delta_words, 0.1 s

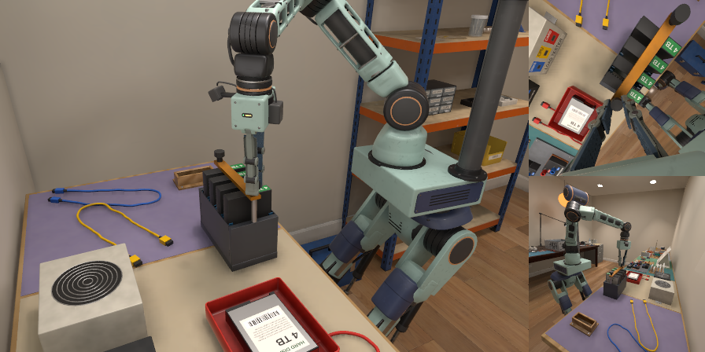R -15 362 707, 0 100 1, 23 -1 97, 23. Base. Camera 569, 1 44 90, 100 -1 0

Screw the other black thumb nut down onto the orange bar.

R right 0 cw 29 tipleft 1 close 23 B500500500
